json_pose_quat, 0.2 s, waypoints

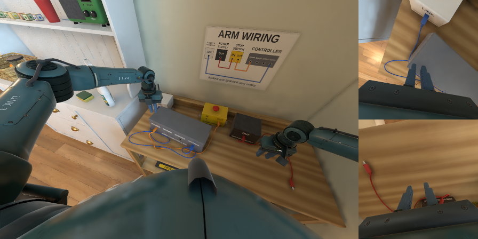R 405 -345 84, 7 1 -100, 14 99 2, 30. L 567 218 145, -1 0 -100, 5 -100 0, 13. Base. Camera 107 10 612, 66 9 -75, 13 -99 0
{"right": {"position": [0.405, -0.345, 0.084], "rotation": [0.036, 0.069, 0.997, 0.009], "gripper": 0.030}, "left": {"position": [0.567, 0.218, 0.145], "rotation": [0.001, -1.000, -0.026, 0.003], "gripper": 0.013}, "base": [0.000, 0.000, 0.000]}

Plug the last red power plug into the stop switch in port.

{"right": {"position": [0.377, -0.394, 0.074], "rotation": [0.026, 0.071, 0.997, 0.008]}, "left": {"position": [0.567, 0.218, 0.144]}}
